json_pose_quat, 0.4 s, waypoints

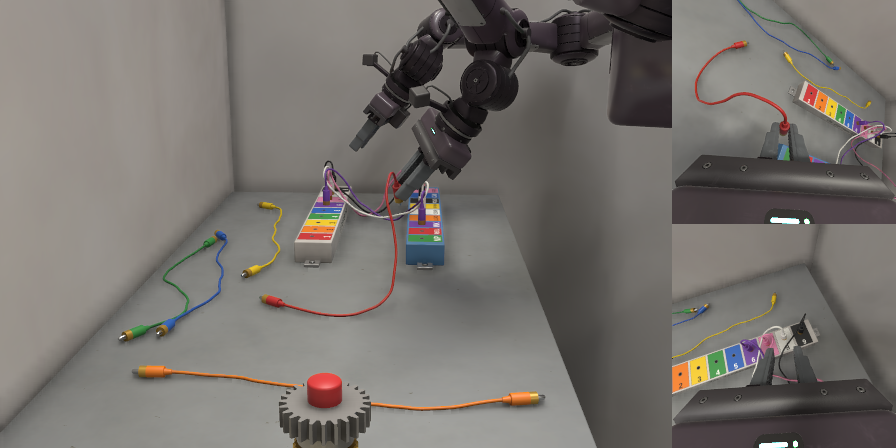R 647 -200 151, 61 5 -79, 9 -100 0, 27. L 427 117 147, 62 6 -78, 56 -73 39, 13. Base. Camera -12 1230 437, 43 -86 -28, -90 -44 -1
{"right": {"position": [0.647, -0.200, 0.151], "rotation": [0.012, -0.945, -0.042, -0.325], "gripper": 0.027}, "left": {"position": [0.427, 0.117, 0.147], "rotation": [0.094, 0.876, 0.354, 0.315], "gripper": 0.013}, "base": [0.000, 0.000, 0.000]}

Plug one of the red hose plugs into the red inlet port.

{"right": {"position": [0.647, -0.199, 0.151]}, "left": {"position": [0.428, 0.059, 0.147], "rotation": [0.073, 0.920, 0.166, 0.347], "gripper": 0.000}}
